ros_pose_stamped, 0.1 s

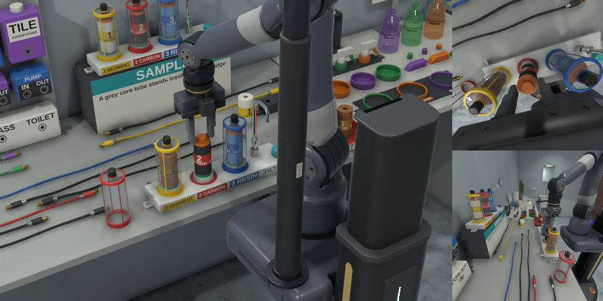R 338 126 954, 1 0 -100, -3 -100 0, 40. Base. Camera -965 821 1949, 70 -41 -58, -52 -86 -2
pose: {position: {x: 0.3379, y: 0.1262, z: 0.9542}, orientation: {x: 1.000, y: -0.015, z: 0.003, w: 0.001}}
gripper: {position: 0.0399}
base: {forward: 0.0000, left: 0.0000, turn_left: 0.000}

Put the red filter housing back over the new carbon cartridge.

pose: {position: {x: 0.3373, y: 0.1299, z: 0.9808}, orientation: {x: 1.000, y: -0.011, z: 0.003, w: 0.001}}
base: {forward: 0.0001, left: 0.0000, turn_left: 0.000}
